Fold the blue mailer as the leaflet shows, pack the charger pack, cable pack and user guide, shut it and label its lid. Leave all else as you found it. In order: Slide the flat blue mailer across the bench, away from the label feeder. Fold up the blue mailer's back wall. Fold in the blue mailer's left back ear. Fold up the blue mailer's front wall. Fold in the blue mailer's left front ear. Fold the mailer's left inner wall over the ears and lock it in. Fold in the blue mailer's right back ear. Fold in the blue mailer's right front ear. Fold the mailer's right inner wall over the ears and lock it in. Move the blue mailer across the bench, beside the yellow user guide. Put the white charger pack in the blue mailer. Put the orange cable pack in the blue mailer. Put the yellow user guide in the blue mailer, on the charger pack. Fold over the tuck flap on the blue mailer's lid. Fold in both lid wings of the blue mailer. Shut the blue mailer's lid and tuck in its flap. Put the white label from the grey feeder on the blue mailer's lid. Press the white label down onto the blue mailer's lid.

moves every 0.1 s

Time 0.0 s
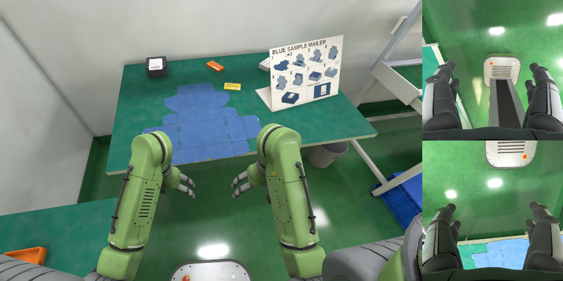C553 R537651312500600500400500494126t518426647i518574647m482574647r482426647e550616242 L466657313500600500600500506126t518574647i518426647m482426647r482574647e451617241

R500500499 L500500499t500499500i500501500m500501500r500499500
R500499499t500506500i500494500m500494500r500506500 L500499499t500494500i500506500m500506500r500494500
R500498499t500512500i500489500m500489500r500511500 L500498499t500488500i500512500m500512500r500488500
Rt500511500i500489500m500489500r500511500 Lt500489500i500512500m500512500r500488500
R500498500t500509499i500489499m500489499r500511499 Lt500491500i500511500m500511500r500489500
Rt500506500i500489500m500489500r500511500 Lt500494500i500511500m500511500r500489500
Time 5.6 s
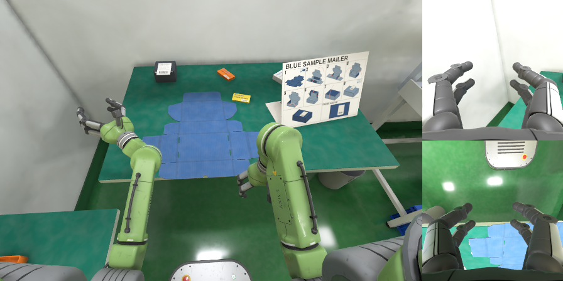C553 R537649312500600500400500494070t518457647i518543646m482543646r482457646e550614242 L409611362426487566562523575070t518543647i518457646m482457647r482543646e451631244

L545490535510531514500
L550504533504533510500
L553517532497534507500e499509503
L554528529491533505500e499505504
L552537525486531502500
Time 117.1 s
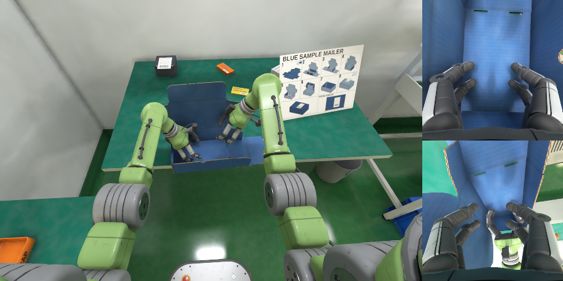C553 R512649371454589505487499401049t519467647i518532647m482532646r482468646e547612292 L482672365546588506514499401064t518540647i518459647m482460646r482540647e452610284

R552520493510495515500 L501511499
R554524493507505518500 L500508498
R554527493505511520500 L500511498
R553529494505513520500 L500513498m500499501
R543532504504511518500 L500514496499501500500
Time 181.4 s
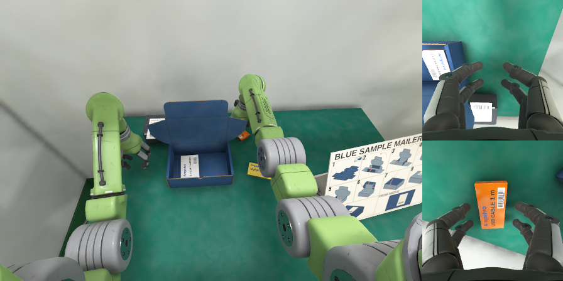C553 R531673397492599511420500440078t518453647i518547646m482547647r482453647e543604313 L435648336499600500400499494034t519525647i518475647m482475647r482525647e447610263

R500511498
hold
R500500498
hold
Rt500503500i500497500m500497500r500503500
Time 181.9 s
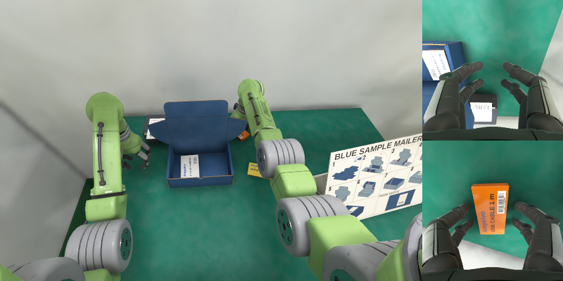C553 R531676397492599511420500440078t518453647i518547646m482547647r482453647e543605313 L435647336499600500400499494034t519525647i518475647m482475647r482525647e447610263

Rt500508500i500491500m500492500r500508500
Rt500512500i500487500m500488500r500512500
Rt500511500i500488500m500488500r500512500
Rt500511500i500488500m500488500r500512500
Rt500503500i500496500m500496500r500504500
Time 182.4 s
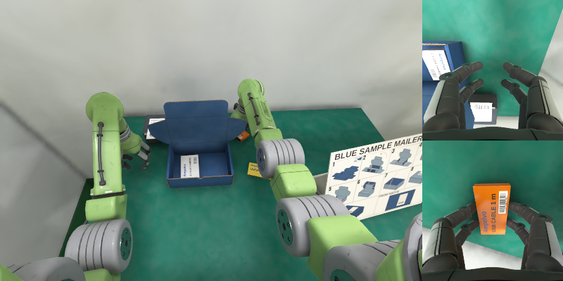C553 R531676397492599511420500440052t518466647i518534646m482534647r482466647e543605313 L435648336499600500400499494034t519525647i518475647m482475647r482525647e447610263

Rt500505499i500492499m500493499r500508499
Rt500509497i500486497m500487497r500513497
hold
Rt500508498
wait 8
R501498499
hold
hold
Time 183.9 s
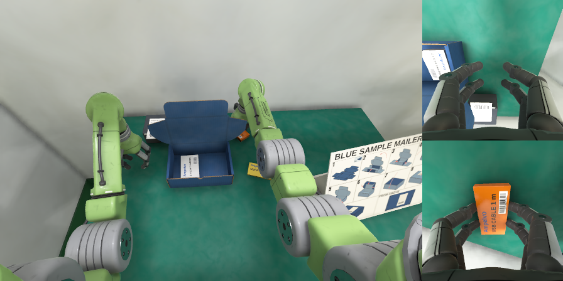C553 R531676397492599511420500440050t518467646i518533646m482533646r482467646e543605313 L435648336499600500400499494034t519525647i518475647m482475647r482525647e447610263

R500499498
hold
R500498498
R500493499
R500485499
R501467498
R504451497
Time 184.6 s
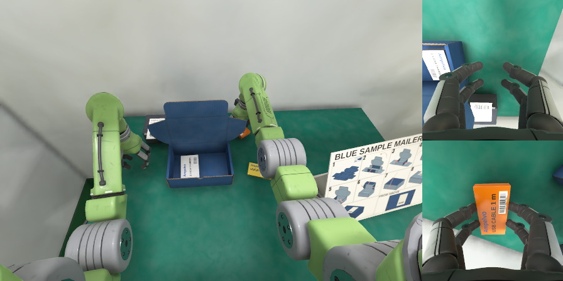C553 R531667396492599511420500440050t518467646i518533646m482533646r482467646e543604312 L435648336499600500400499494034t519525647i518475647m482475647r482525647e447609263

R515446494501503500500
R528453488500506500500
R540465480499509501500
R544474473499511501500
R537484461499511500500e515512469
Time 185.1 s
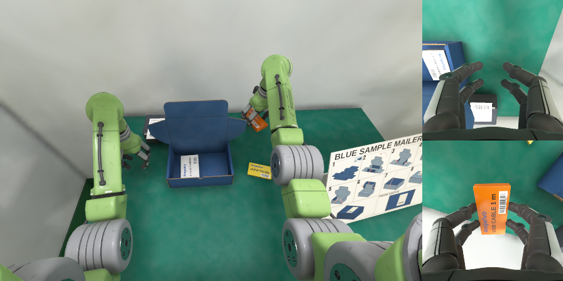C553 R547648388493599513413500451050t518467646i518533646m482533646r482467646e550601305 L435648336500600500400500494034t519525647i518475647m482475647r482525647e447609263

R526489451500511500500e509518461
R515494443499510500500
R505497441499509500500
R496500440498509499500
R487501444498509500500
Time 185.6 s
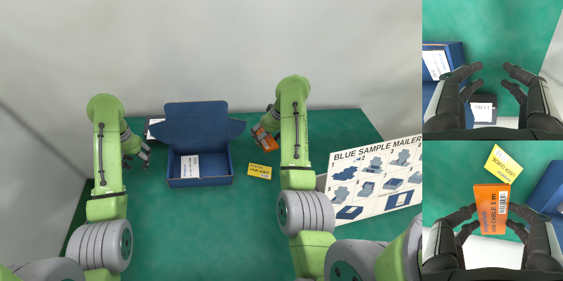C553 R552647363495599515406501465050t518467646i518533646m482533646r482467646e551610281 L435648336500600500400500494034t519525647i518475647m482475647r482525647e447610264

R471501457499509500500
R456502470499509500500e487507477 Le500499501
R446502484499509500500e485504491
R441502492499508501500e484500500
R440501496499508501500e483495505
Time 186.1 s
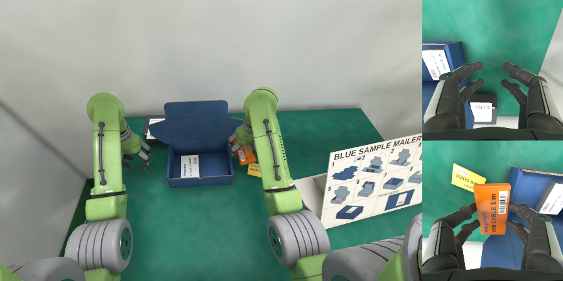C553 R530647350498599515402501480050t518467646i518533646m482533646r482467646e545612270 L435648336499600500400499494034t519525647i518475647m482475647r482525647e447609264

R441502496499508501500e482495507
R441503496500508501500e480496509
R445509496500507501500
R462526497
R482544498500502501500
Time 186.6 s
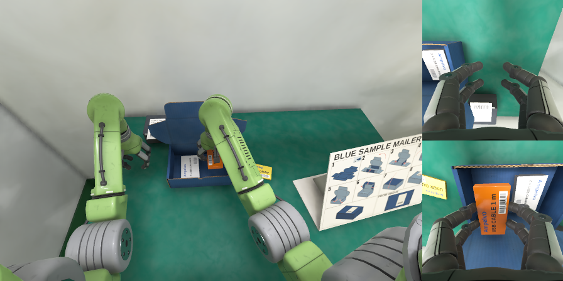C553 R503655348500599514400501492050t518467646i518533646m482533646r482467646e536612273 L435648336499600500400499494034t519525647i518475647m482475647r482525647e448610264

R495556499
R500555499
R502539499
R502519499
R502508499
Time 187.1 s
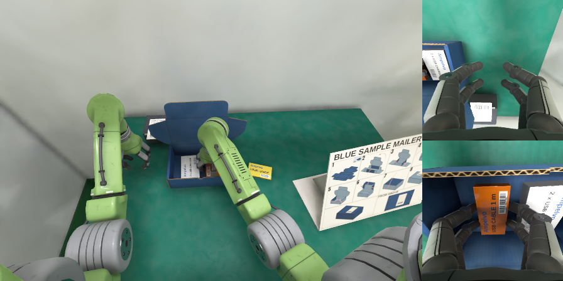C553 R502674348499599514400500493050t518467646i518533646m482533646r482467646e537621271 L435648336499600500400499494034t519525647i518475647m482475647r482525647e447610263

R502506499t500505499i500490498m500491498r500509498
Rt500502500i500497500m500497500r500503500
Rt500499500i500501500m500501500r500499500
R502501499500500500500t500499500i500502500m500502500r500499500
Rt500498500i500502500m500502500r500498500
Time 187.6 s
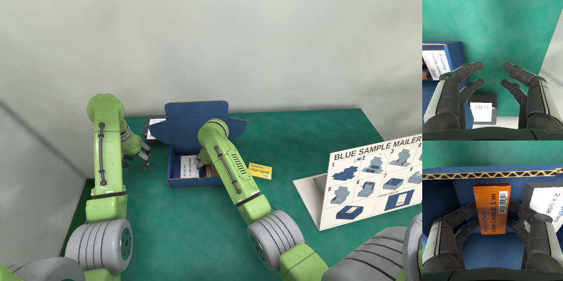C553 R502675348500599514400500493053t518466647i518535646m482535647r482465647e537622271 L435648336500600500400500494034t519525647i518475647m482475647r482525647e447610264

Rt500497500i500502500m500502500r500498500
Rt500494500i500506500m500505500r500494500
Rt500493500i500507500r500495500
Rt500493500i500507500
Rt500495500i500506500
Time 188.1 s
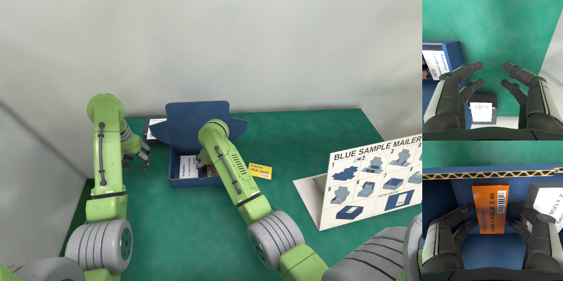C553 R502676348499599514400500493064t518460647i518540647m482539647r482460647e537622270 L435648336500600500400500494034t519525647i518475647m482475647r482525647e447610264

hold
R500499499
Ri500501500
Rt500499499
hold
R501495499t500500499i500499500
R501477499
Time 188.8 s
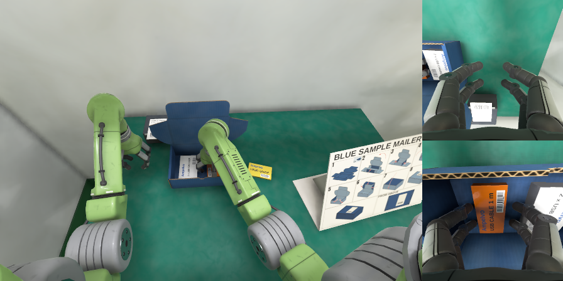C553 R502674348499599514400500493069t518458646i518543647m482540646r482460647e537622270 L435648336500600500400500494034t519525647i518475647m482475647r482525647e447610263

R501456499t500501500i500498500
R502444499500498500500i500498500
R507447499499495499500t500498501i500502500m500504500r500496500
R519464499498487499500t500493501i500507500m500509500r500491500
R530482498498479498500
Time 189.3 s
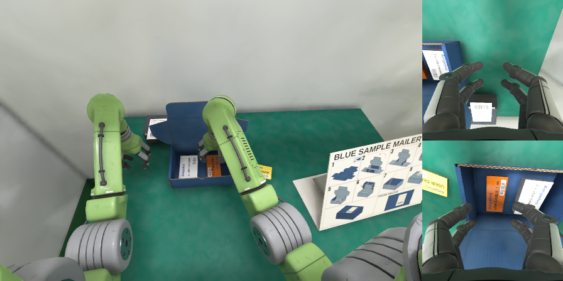C553 R507652348498599513402501480075t518454647i518545647m482545647r482455647e537613272 L435648336500600500400500494034t519525647i518475647m482475647r482525647e447610264

R537496497497475498500
R538500497497474498500
R538502497497473498500
R538502497498473498500i500501500
R537502497498474497500
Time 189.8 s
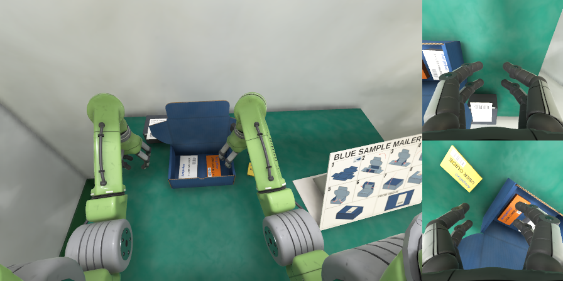C553 R526653347496600508422502438081t518451647i518548647m482548646r482451647e543615270 L435648336500600500400500494034t519525647i518475647m482475647r482525647e447610264

R537502497498474497500
R537502497498474497500
R537502497497473498500e509500502
R536503497497473498500e509498503
R535508497498475498500e508500502
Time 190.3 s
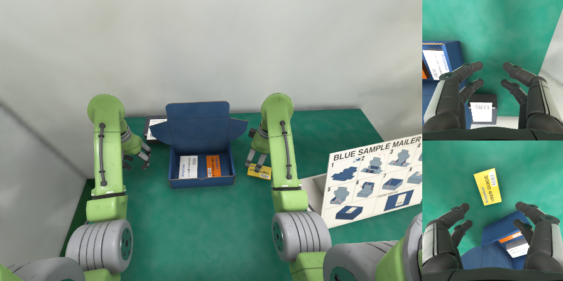C553 R543654346497600502455501411081t518451647i518549647m482548646r482451647e548616271 L435649336500600500400500494034t519525647i518475647m482475647r482525647e447610264

R528522497499480497500e506508497
R520533498499486498500
R510526498499492499500
hold
hold
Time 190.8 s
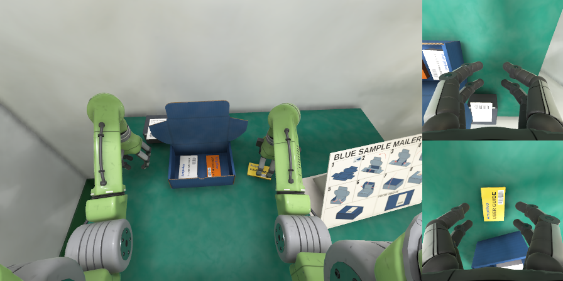C553 R552664345499600500476500403081t518451647i518549647m482548646r482451647e550620270 L435648336499600500400499494034t519525647i518475647m482475647r482525647e447610263

hold
R500512498501500499500
R501524498
R501531499
R502529499
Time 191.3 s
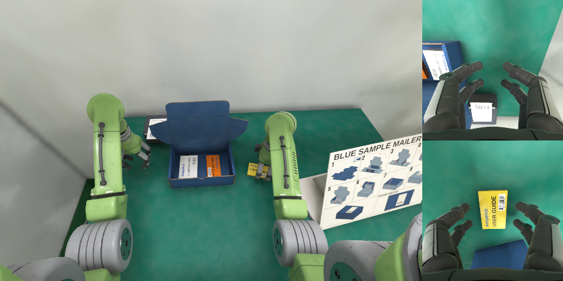C553 R552672345500600500475500403081t518451647i518549647m482548646r482451647e550624269 L435648336499600500400499494034t519525647i518475647m482475647r482525647e447610264

R501521499
R500511499
hold
hold
hold
Rt500506500i500494500m500494500r500505500
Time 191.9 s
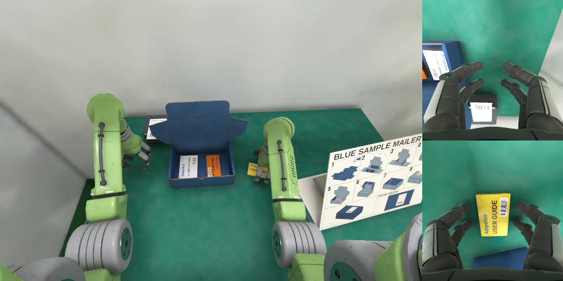C553 R552678345500600500476500403081t518451647i518549646m482548646r482451647e550626268 L435648336499600500400499494034t519525647i518475647m482475647r482525647e447610264

Rt500511500i500489500m500488500r500511500
Rt500511500i500488500r500512500
Rt500509500i500488500m500488500r500512500
Rt500510500i500488500m500489500r500512500
Rt500503500i500495500m500495500r500504500
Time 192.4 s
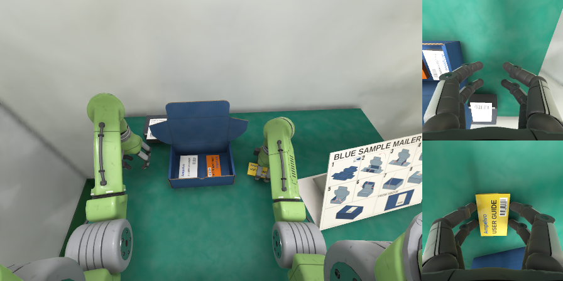C553 R552678345500600500475500403058t518464647i518538646m482538646r482463647e550626268 L435648336499600500400499494034t519525647i518475647m482475647r482525647e447610264

Rt500504499i500494499m500493499r500505499
hold
hold
Ri500495500
hold
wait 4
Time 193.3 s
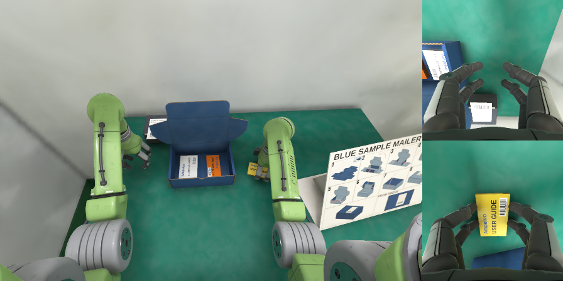C553 R552678345500600500475500403054t518466647i518536646m482536646r482465646e550626268 L435648336499600500400499494034t519525647i518475647m482475647r482525647e447610264

hold
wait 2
R500495499
R500486499
R500467499
R497451499500502500500
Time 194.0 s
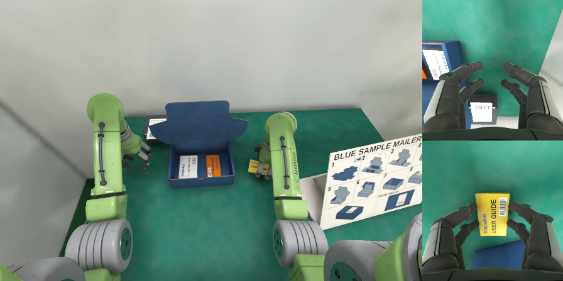C553 R552672345500600501476501403054t518466647i518536647m482535646r482465646e550624268 L435648336499600500400499494034t519525647i518475647m482475647r482525647e447610263

R484448499500508500500
R468457500500515500500
R455473500500522500500
R449486501499526500500
R447493501499527500500
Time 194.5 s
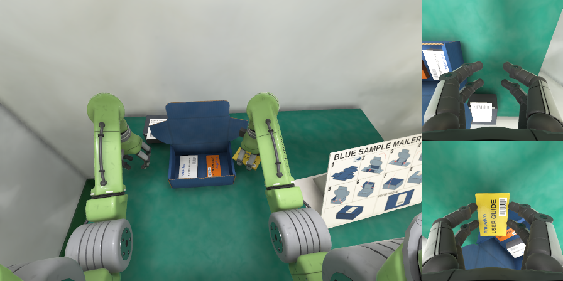C553 R533654345501600500445501417054t518466647i518536647m482535646r482465646e546612271 L435648336499600500400499494034t519525647i518475647m482475647r482525647e447610264

R446494501500527501500e483494511 Le500499501
R447495501501527501500e482495511
R447495501500527501500e481491512 Le500503501
R447494501500527501500e480487513
R447495500500527501500
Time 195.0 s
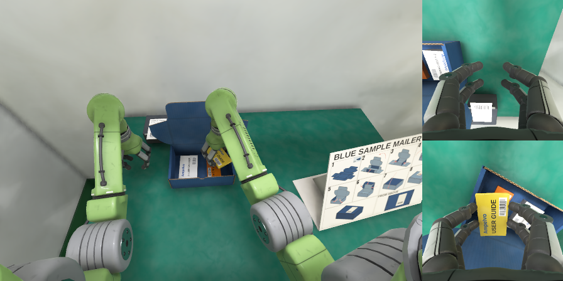C553 R508652346501600500415501447054t518466647i518536647m482535646r482465646e536607276 L435648336499600500400499494034t519525647i518475647m482475647r482525647e447610264

R447494501500527500500
R448497500500527500500
R453505500501525501500
R459517500501521501500
R476536500501513501500
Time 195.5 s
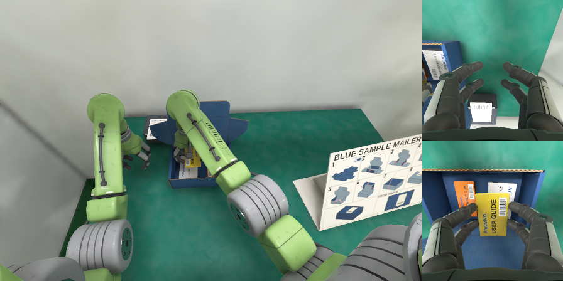C553 R481656346502600499400502491054t518466647i518536647m482535646r482465646e525601283 L435649336499600500400499494034t519525647i518475647m482475647r482525647e448610264

R491547500
R501539499
R503519500
R503508499
R502505499t500502500i500496500m500496500r500503500
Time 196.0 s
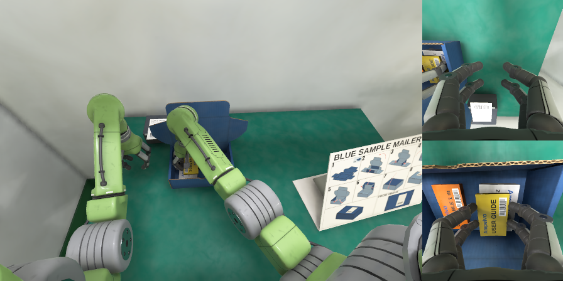C553 R480669346501600500400501493054t518466647i518536647m482535646r482465646e524608283 L435648336499600500400499494034t519525647i518475647m482475647r482525647e447610264

R501504499t500501500i500499500m500499500r500501500
Rt500499500i500501500m500501500r500499500
Rt500499500i500501500m500501500r500499500
Rt500498500i500502500m500502500r500498500
R501499499t500498500i500503500m500503500r500497500
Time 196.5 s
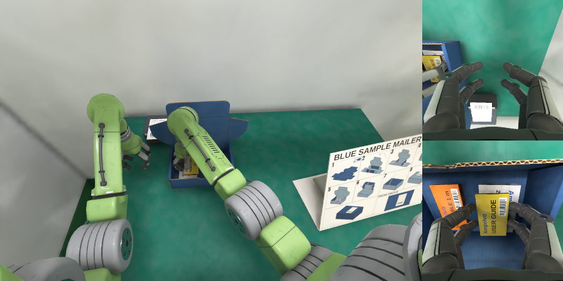C553 R480670346501600500400501493058t518463647i518537647m482537646r482463646e524609283 L435649336500600500400500494034t519525647i518475647m482475647r482525647e447610264

Rt500494500i500506500m500506500r500495500
R501499499m500504500r500495500
Ri500503500m500503500
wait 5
R501500499
hold
hold
hold
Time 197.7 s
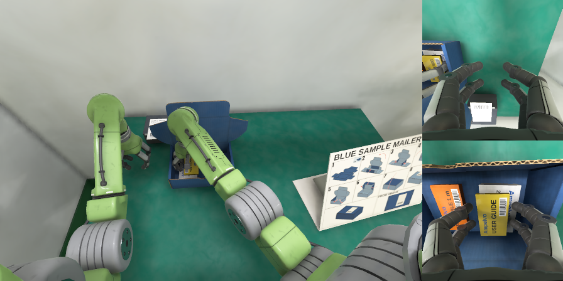C553 R481670346501600500400501493068t518458647i518542647m482542646r482458646e524609283 L435649336500600500400500494034t519525647i518475647m482475647r482525647e447610264

R501477499 L506500498500499500500
R503456499t500503500i500497500m500497500r500503500 L511500497500498499500
R514450499t500508500i500492500m500492500r500508500 L510499497
R528461498t500512500i500488500m500488500r500512500
R542476497499500500500t500512500i500488500m500488500r500512500
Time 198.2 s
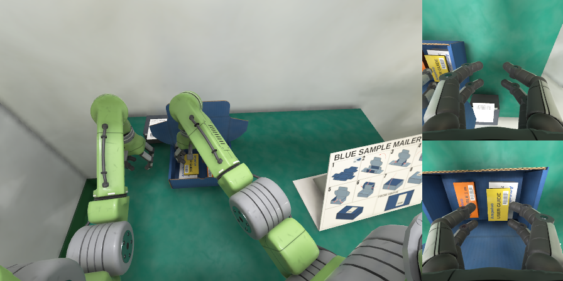C553 R484655346501600500400501493059t518463647i518538647m482537646r482462646e527602281 L438649335500600500400500492034t519525647i518475647m482475647r482525647e448610263

R553489497t500512500i500488500m500488500r500512500e524507490 Le500499501
R558496497t500503499i500496499m500496499r500504499
R558497497t500505499i500493499m500493499r500507499
R558496496t500502500i500496500m500497500r500503500
R558498496t500504500i500496500m500496500r500504500
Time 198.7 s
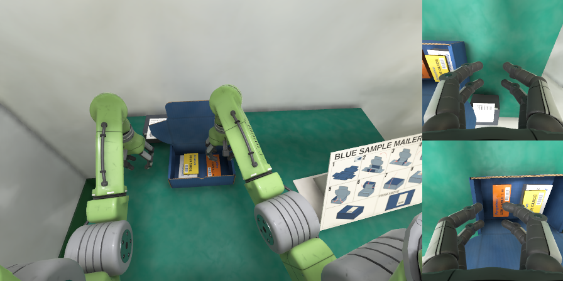C553 R513649345500600500400500493032t518476646i518524646m482524646r482476646e539603274 L438648335501600500400501492034t519525647i518475647m482475647r482525647e448609263

R558497496t500501501i500500501m500500501r500500501
R557497497t500502500i500497500m500498500r500503500
R557497497t500499500i500500501m500500501r500500501
R553498496i500499500
R535498497t500499500i500501500r500499500
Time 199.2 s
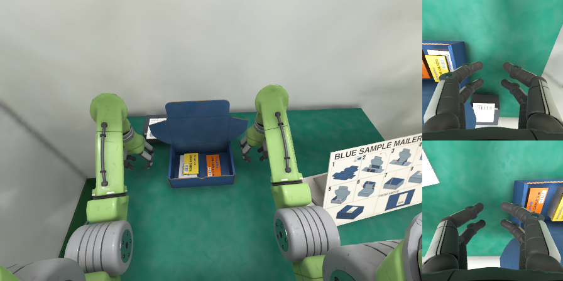C553 R542648344500600500400500493029t518477647i518522647m482523647r482477647e548606270 L438648336501600500400501492034t519525647i518475647m482475647r482525647e448609263

R514499498
hold
L499500499
hold
hold
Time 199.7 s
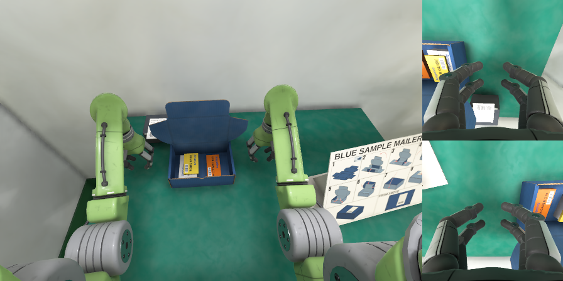C553 R545648344501600500400500493030t518477647i518523647m482523647r482477646e549606270 L438648336500600500400500492034t519525647i518475647m482475647r482525647e448609263

hold
R499499499
hold
hold
hold
B495500500
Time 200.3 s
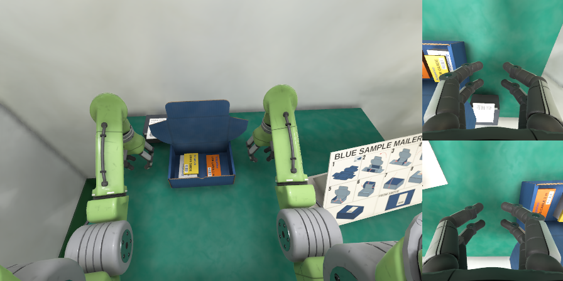C553 R545648344501600500400501493030t518477647i518523647m482523647r482477646e548606270 L438648336500600500400500492034t519525647i518475647m482475647r482525647e448609263

B483499499
B467498498
B456498497
B453498497
B462498498
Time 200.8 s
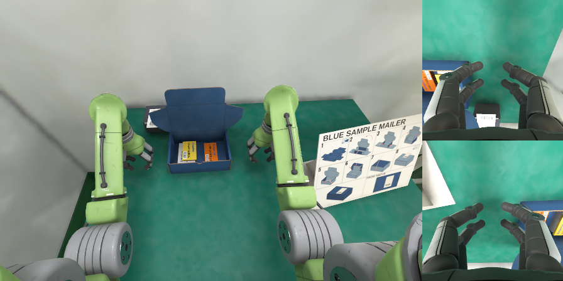C553 R545647343501600500400501493030t518477647i518523647m482523647r482477646e548606269 L438647335500600500400500492034t519525647i518475647m482475647r482525647e448609262

R500501502 B479499499
hold
hold
hold
hold
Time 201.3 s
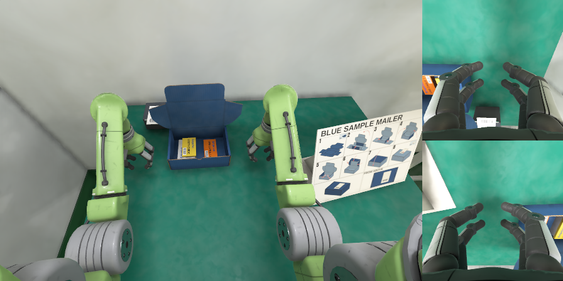C553 R545648343501600499400501493030t518477647i518523647m482523647r482477646e549606268 L438648335501600499400500492034t519525647i518475647m482475647r482525647e448609260

hold
hold
hold
hold
hold
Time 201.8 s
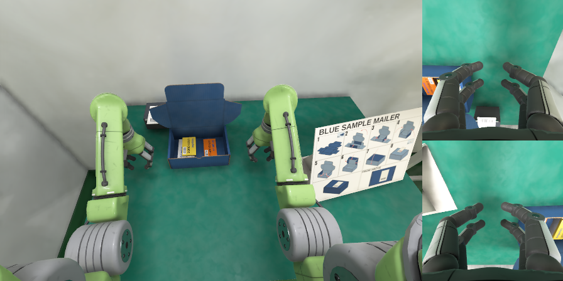C553 R545648344501600499400501493030t518477647i518523647m482523647r482477646e548606271 L438648336500600500400500492034t519525647i518475647m482475647r482525647e448609263

hold
R490481508503500500500 L495484515502500500500e497495517
R481462517505500500500e494491520 L490468531504500500500e494487534
R475452524507500501500e495496518 L487459542505500500500e492477542
R475455526506500501500e495499516 L487463543504501500500e492474539
